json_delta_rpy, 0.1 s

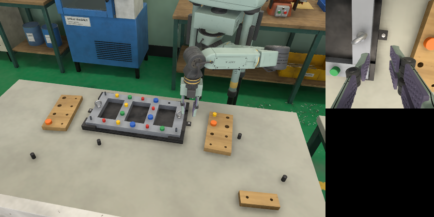R 618 57 106, 1 0 -100, -39 92 -1, 33. Base. Camera 1380 324 806, -67 -34 -66, -46 89 1

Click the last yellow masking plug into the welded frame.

{"arm": {"position": {"x": -17.2, "y": 13.5, "z": -3.6}}}
